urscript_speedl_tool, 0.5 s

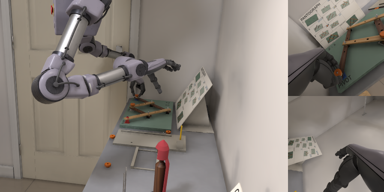R 112 344 1278, 65 71 27, 44 -64 63, 96, tips 15 -12 123, 26 105 124, 5 106 125, -16 106 122, -40 102 103. L -8 633 1955, 0 100 0, -99 0 17, 20, tips 15 -29 124, 22 -64 125, 5 -63 125, -12 -43 56, -28 -40 51. Base. Camera 690, 2 31 95, 100 -6 0

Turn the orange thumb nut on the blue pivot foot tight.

speedl(in_tool([0.000, 0.000, 0.000, 0.00, 0.00, 0.00]), a=5) # right
rq_move(0) # right
set_thumb([0.000, 0.000, 0.000]) # right
set_index([0.000, 0.000, 0.000]) # right
set_middle([0.000, 0.000, 0.000]) # right
set_ring([0.000, 0.000, 0.000]) # right
set_little([0.000, 0.000, 0.000]) # right
speedl(in_tool([0.000, -0.001, 0.001, -0.01, 0.00, -1.38]), a=5) # left
rq_move(184) # left
set_thumb([0.000, 0.006, 0.000]) # left
set_index([0.000, -0.011, 0.000]) # left
set_middle([0.000, -0.009, 0.000]) # left
set_ring([0.000, 0.000, 0.000]) # left
set_little([0.000, 0.000, 0.000]) # left
set_base([0.000, 0.000, 0.000])
